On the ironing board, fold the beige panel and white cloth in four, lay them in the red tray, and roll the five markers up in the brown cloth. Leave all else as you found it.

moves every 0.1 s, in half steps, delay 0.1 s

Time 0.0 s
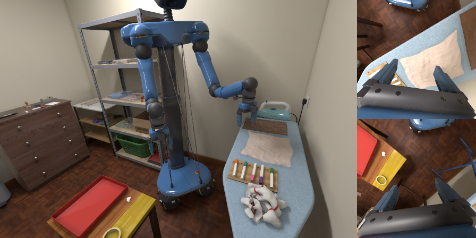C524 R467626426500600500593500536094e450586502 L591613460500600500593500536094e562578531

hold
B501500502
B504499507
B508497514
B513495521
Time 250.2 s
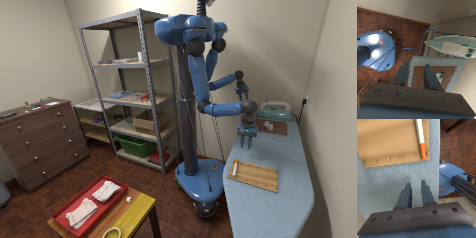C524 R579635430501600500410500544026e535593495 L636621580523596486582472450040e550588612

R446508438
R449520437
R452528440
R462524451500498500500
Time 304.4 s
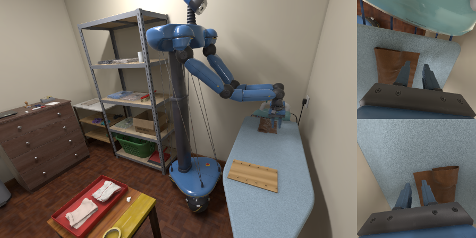C524 R657640494510599496414510550041e572577511 L678640528508599493586489450041e609585581

R478484532506500501500 L461482500496500505500
R479490534506498501510 L460490502498500506510
R477496534506498501500 L459496504499500506500
R476500531506500502509 L461500505499500506509
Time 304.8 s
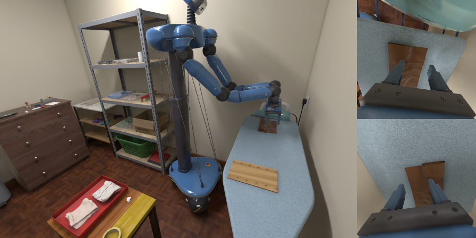C524 R653636500510599500414509550064e569581512 L670636529505599491586491450064e605588583

R477502529506500502500 L460502507499500506500
R475504528506500502505 L462502508499500506505
R479504524506500502500 L469504506
R484504517 L481504505500500504500
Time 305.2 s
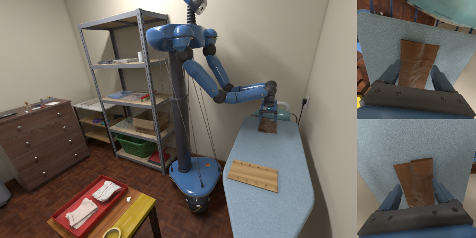C524 R648637506509600504413505550078e564585515 L662637530501600491586495450078e600592586

L490502502
R497502501 L497500501
hold
L500500500
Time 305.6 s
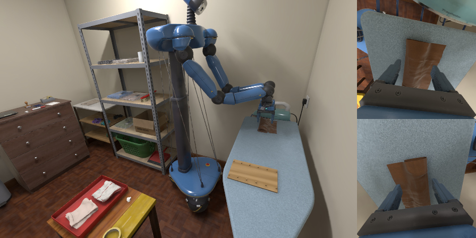C524 R646637508508600506413504550078e562586515 L659637531499600491587496450078e599592586

R500500500 L500500500
R500504500501500503500 L500506500
R499512502 L497512501
R497520501501500503500 L497520501501502503500
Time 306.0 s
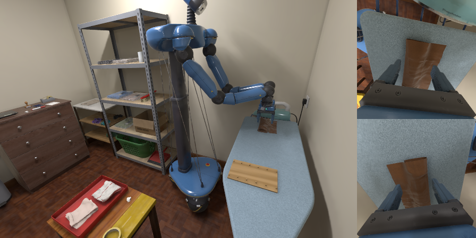C524 R646638508507600506413503550078e563586515 L659638531499600491587497450078e599593586

R497526501501500503497 L497524501500502504497
R498526499503500503500 L497526501501500503500
R497526501503502503500 L497528501501500503500
R497526501 L498526499
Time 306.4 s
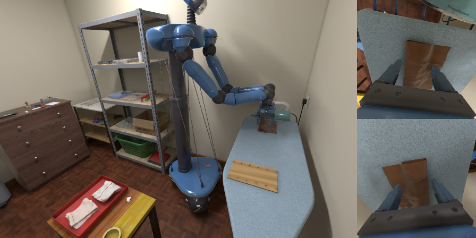C524 R646643509505600508413500550078e563585515 L658643531497600492586499449075e599592586

R499524502 L499524502
R499520502 L499520502
R500514500 L499514502
L500506500
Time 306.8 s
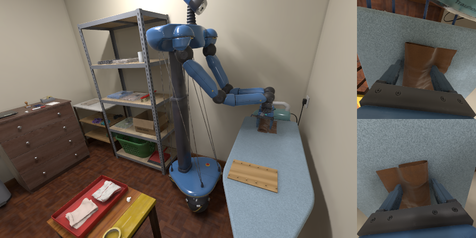C524 R645649509504600508414499551075e564585515 L658649531496600492586500449075e599592587

hold
hold
R499500502500500500497 L498498499502500501497
hold
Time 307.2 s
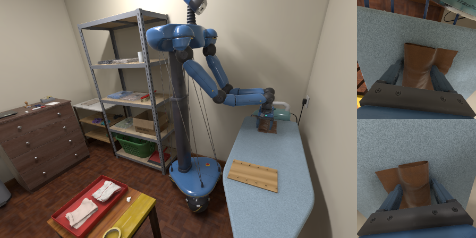C524 R645649509504600508414499551075e564585515 L658650531496600492586499449075e599592587

L500500500
L500500500500500500497
R498498499500500500497
L500498500498500499497
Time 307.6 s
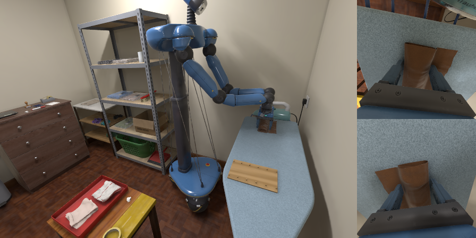C524 R645649509504600508414499551069e564585515 L658650531495600493586500449069e599592586

R500500500500500500497
hold
hold
hold
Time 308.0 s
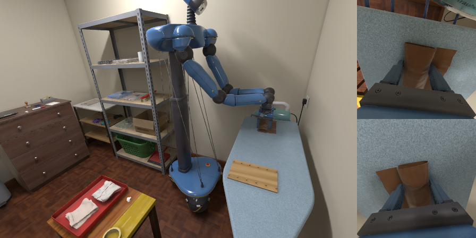C524 R645649509504600508414499551066e564585515 L658649531496600492586500449066e599592586

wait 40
R500498500500500500497 L500500500500500500497
hold
hold
R500500500500500500497 L500500500500500500497
hold
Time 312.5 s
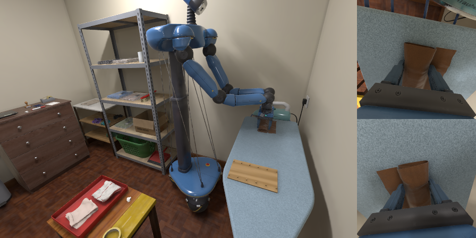C524 R645649509504600508414499551061e564585515 L658650531496600492586500449060e599592586

R498500499500500500497 L499498502500500500497
hold
hold
R500498500500500500497 L500500500500500500497
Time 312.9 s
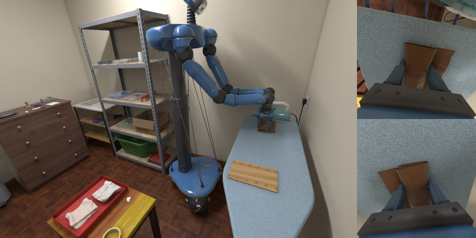C524 R645649509504600508414499551058e564585515 L658649531496600492586500449057e599592587

hold
R500500500498500499497 L500500500500500500497
R499500502
hold
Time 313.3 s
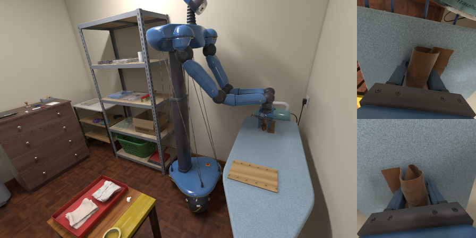C524 R645649509504600507414500551052e564585515 L658650531496600492586500449052e599592587

L498498499500500500497
R500500500500500500497
hold
hold
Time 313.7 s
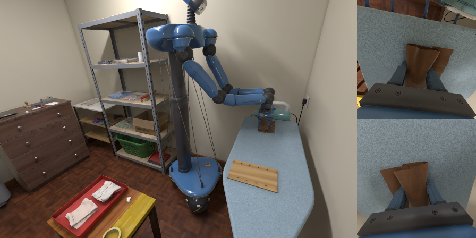C524 R645650509504600507414500551049e564585515 L658649531496600492586500449049e599592586

R500498500500500500497 L500500500500500500497
hold
R500498500500500500497 L500500500500500500497
hold
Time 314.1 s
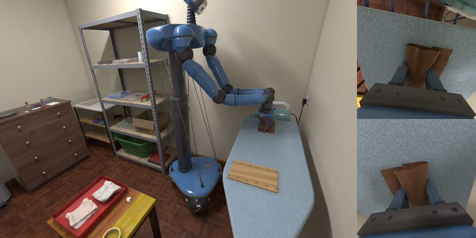C524 R645649509504600507414500551043e564585515 L658650531495600492586500449043e599592586

R500500500500500500497 L499498502500500500497
hold
L500500500
R498500499500500500497 L500500500500500500497
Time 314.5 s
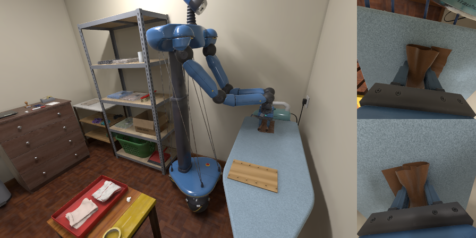C524 R645649509504600508414500551040e564585515 L658650531495600492586500449040e599592586

hold
R500500500500500500497 L500500500501500498497
hold
L498498499500500500500
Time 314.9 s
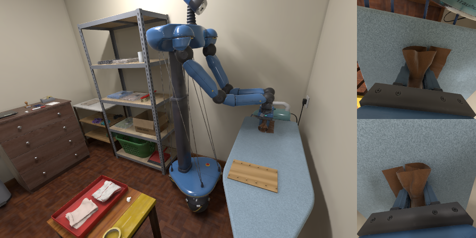C524 R645649509504600508414500551034e564585515 L658650531496600492586499449034e599592586

hold
L500500500
hold
hold
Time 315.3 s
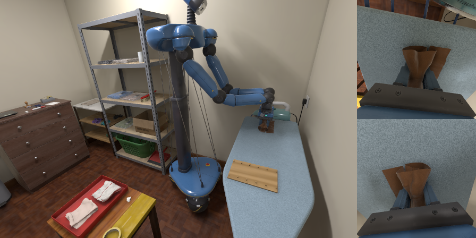C524 R645649509504600508414500551034e564585515 L658650531496600492586500449034e599592586

hold
hold
hold
hold
hold
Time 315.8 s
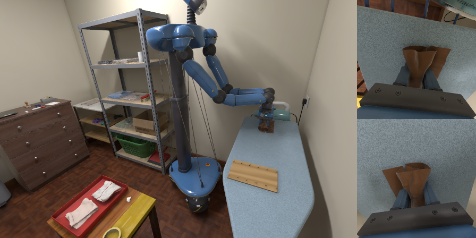C524 R645649509504600508414500551034e564585515 L658650531496600492586500449034e599592586

hold
hold
hold
hold
